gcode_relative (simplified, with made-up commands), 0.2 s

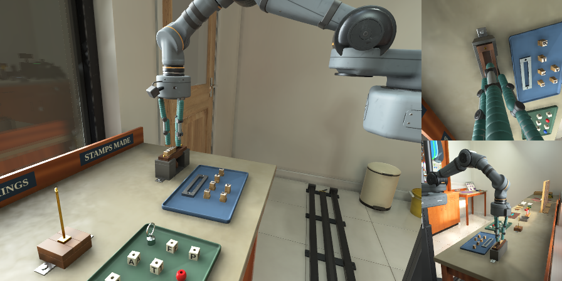R 649 154 103, -1 0 -100, -74 -68 1, 26. Base. Camera 166 732 342, 49 -82 -30, -85 -53 4

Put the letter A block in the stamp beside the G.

G91 G1 X-24.8 Y3.7 Z4.1 A0.0 B0.0 C11.0 S23.0
